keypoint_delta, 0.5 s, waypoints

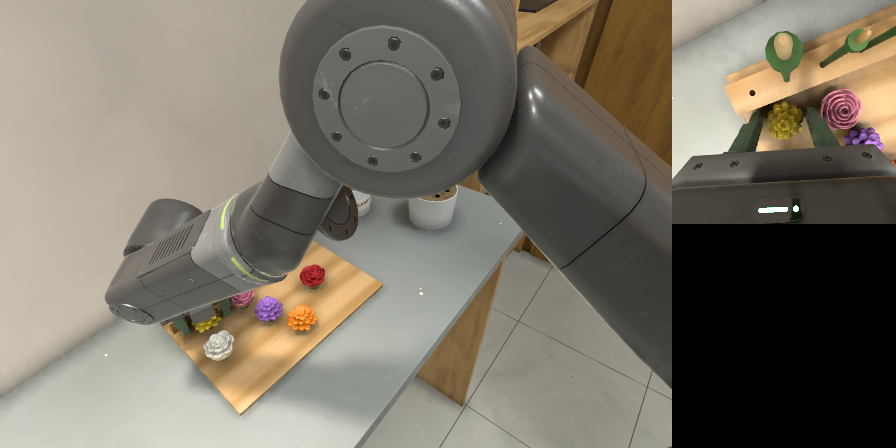R -244 513 408, -14 96 24, 87 0 50, 56. Camera 541, -4 63 77, 100 6 0

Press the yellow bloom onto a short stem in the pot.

R500499501518501509483501490
